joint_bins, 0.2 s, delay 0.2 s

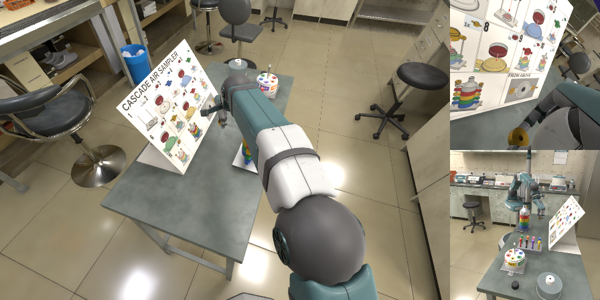R joints -83 47 55 40 0, 135 739 917, 0 0 -100, 12 99 0, 11, tips 16 29 124, 15 65 125, 7 45 63. Torso joints 477. Base. Head 70 52. Camera -34 244 1422, 21 58 -79, 94 -34 0

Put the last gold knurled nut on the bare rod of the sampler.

128 128 128 128 128 0 128 128 128 128 128 128 128 128 128 128 138 128 134 128 128
